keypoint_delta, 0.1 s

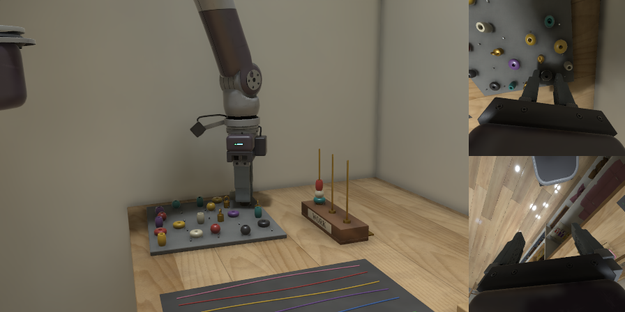R -232 70 127, 0 100 0, 49 0 87, 94. L 10 257 827, -1 100 -1, 16 1 99, 30. Base. Camera 291, -1 21 98, 100 4 0

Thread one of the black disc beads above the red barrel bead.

R500500500 L500512500500501501500501501 B500500500
